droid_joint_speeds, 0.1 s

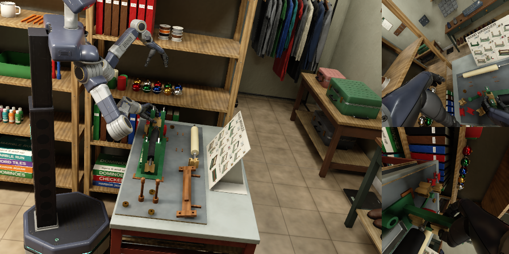R joints 59 49 -123 112 -20 -48 6, 472 -82 142, 78 -28 -56, 32 95 -2, 25, tips 14 27 124, 21 67 125, 4 68 126, -12 61 121, -27 65 109. L joints -69 83 47 96 -72 -98 -16, 483 15 435, 0 0 -100, -100 0 0, 96, tips 15 12 123, 21 -106 124, 4 -106 125, -13 -107 122, -28 -104 102. Torso joints 667. Base. Camera -187 -1861 1114, 40 79 -46, 91 -38 14

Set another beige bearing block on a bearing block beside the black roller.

[0.08, -0.12, -0.12, -0.20, -0.24, 0.16, 0.13, 0.90, 0.000, 0.000, 0.000, 0.000, 0.000, 0.000, 0.000, 0.000, 0.000, 0.000, 0.000, 0.000, 0.000, 0.000, 0.000, 0.00, 0.00, 0.00, 0.00, 0.00, 0.00, 0.00, 0.00, 0.000, 0.000, 0.000, 0.000, 0.000, 0.000, 0.000, 0.000, 0.000, 0.000, 0.000, 0.000, 0.000, 0.000, 0.000, 0.000, 0.000, 0.000, 0.00]
